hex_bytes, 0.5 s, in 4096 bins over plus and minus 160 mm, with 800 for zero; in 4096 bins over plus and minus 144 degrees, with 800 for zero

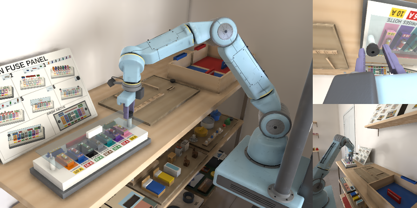R -64 566 1016, -1 100 1, -34 1 -94, 38. Base. Camera 677, 2 47 88, 100 -5 0

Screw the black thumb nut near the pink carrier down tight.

7F88347FF7FF7FF7B9FFF800800800
